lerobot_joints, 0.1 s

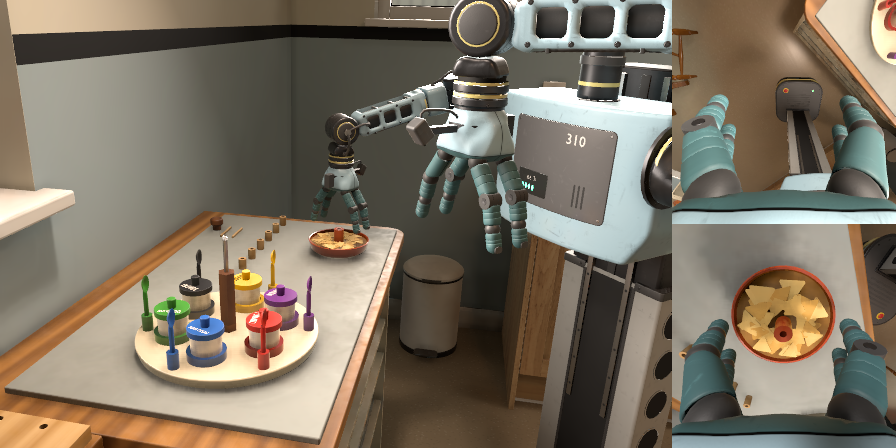R joints 79 128 -95 118 -91 74 56, 211 -553 93, 0 0 -100, -40 92 0, 112, tips 19 -66 131, 19 66 131, -19 66 131, -19 -66 131. L joints 143 37 -119 105 -50 88 -34, 411 139 335, 0 0 -100, 0 -100 0, 112, tips 19 66 131, 19 -66 131, -19 -66 131, -19 66 131. Torso joints 663. Base. Camera 864 659 561, -44 -83 -33, -89 46 2
{"right_j1.pos": 78.8, "right_j2.pos": 127.8, "right_j3.pos": -95.4, "right_j4.pos": 117.7, "right_j5.pos": -90.7, "right_j6.pos": 74.0, "right_j7.pos": 56.2, "right_grip.pos": 100, "right_thumb_x.pos": 18.9, "right_thumb_y.pos": -65.6, "right_thumb_z.pos": 131.3, "right_index_x.pos": 18.6, "right_index_y.pos": 66.1, "right_index_z.pos": 131.0, "right_middle_x.pos": -18.6, "right_middle_y.pos": 65.7, "right_middle_z.pos": 131.1, "right_ring_x.pos": -18.6, "right_ring_y.pos": -66.1, "right_ring_z.pos": 131.0, "left_j1.pos": 142.7, "left_j2.pos": 37.0, "left_j3.pos": -118.8, "left_j4.pos": 104.8, "left_j5.pos": -49.7, "left_j6.pos": 87.8, "left_j7.pos": -33.8, "left_grip.pos": 100, "left_thumb_x.pos": 18.6, "left_thumb_y.pos": 66.1, "left_thumb_z.pos": 131.0, "left_index_x.pos": 18.6, "left_index_y.pos": -66.1, "left_index_z.pos": 131.0, "left_middle_x.pos": -18.6, "left_middle_y.pos": -66.1, "left_middle_z.pos": 131.0, "left_ring_x.pos": -18.6, "left_ring_y.pos": 66.1, "left_ring_z.pos": 131.0, "t1.pos": 663.4, "forward.pos": 0.0, "left.pos": 0.0, "turn_left.pos": 0.0}

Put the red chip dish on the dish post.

{"right_j1.pos": 78.6, "right_j2.pos": 127.5, "right_j3.pos": -96.3, "right_j4.pos": 117.6, "right_j5.pos": -91.3, "right_j6.pos": 72.8, "right_j7.pos": 56.4, "right_grip.pos": 100, "right_thumb_x.pos": 18.6, "right_thumb_y.pos": -65.3, "right_thumb_z.pos": 131.6, "right_index_x.pos": 18.6, "right_index_y.pos": 66.5, "right_index_z.pos": 131.3, "right_middle_x.pos": -18.6, "right_middle_y.pos": 65.5, "right_middle_z.pos": 131.5, "right_ring_x.pos": -18.6, "right_ring_y.pos": -66.4, "right_ring_z.pos": 131.1, "left_j1.pos": 142.7, "left_j2.pos": 37.0, "left_j3.pos": -118.8, "left_j4.pos": 104.8, "left_j5.pos": -49.7, "left_j6.pos": 87.8, "left_j7.pos": -33.8, "left_grip.pos": 100, "left_thumb_x.pos": 18.6, "left_thumb_y.pos": 66.1, "left_thumb_z.pos": 131.0, "left_index_x.pos": 18.6, "left_index_y.pos": -66.1, "left_index_z.pos": 131.0, "left_middle_x.pos": -18.6, "left_middle_y.pos": -66.1, "left_middle_z.pos": 131.0, "left_ring_x.pos": -18.6, "left_ring_y.pos": 66.1, "left_ring_z.pos": 131.0, "t1.pos": 663.4, "forward.pos": 0.2, "left.pos": -0.1, "turn_left.pos": 0.0}
